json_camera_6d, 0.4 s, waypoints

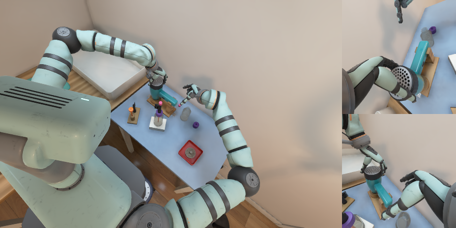R 60 -93 751, -66 27 70, 17 -85 49, 61, tips 13 -11 103, 13 89 104, 5 36 62. L -74 -170 831, -30 52 80, -86 21 -46, 72, tips 14 6 105, 18 -78 106, 3 -79 105. Base. Camera 835, 13 -48 -87
{"right": {"position": [0.060, -0.093, 0.751], "rotation": [-0.728, -0.447, -0.521, 0.170, -0.853, 0.494], "gripper": 0.061, "thumb": [0.013, -0.011, 0.103], "index": [0.013, 0.089, 0.104], "middle": [0.005, 0.036, 0.062]}, "left": {"position": [-0.074, -0.170, 0.831], "rotation": [0.411, 0.824, -0.389, -0.862, 0.213, -0.459], "gripper": 0.072, "thumb": [0.014, 0.006, 0.105], "index": [0.018, -0.078, 0.106], "middle": [0.003, -0.079, 0.105]}, "base": [0.000, 0.000, 0.000]}

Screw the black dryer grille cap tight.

{"right": {"position": [0.060, -0.093, 0.751], "rotation": [-0.728, -0.447, -0.520, 0.169, -0.852, 0.495], "gripper": 0.061, "thumb": [0.013, -0.011, 0.103], "index": [0.013, 0.090, 0.104], "middle": [0.005, 0.036, 0.061]}, "left": {"position": [-0.076, -0.170, 0.833], "rotation": [-0.393, 0.779, -0.488, -0.873, -0.482, -0.068], "gripper": 0.057, "thumb": [0.012, -0.026, 0.107], "index": [0.017, -0.060, 0.106], "middle": [0.004, -0.065, 0.104]}, "base": [0.000, 0.000, 0.000]}
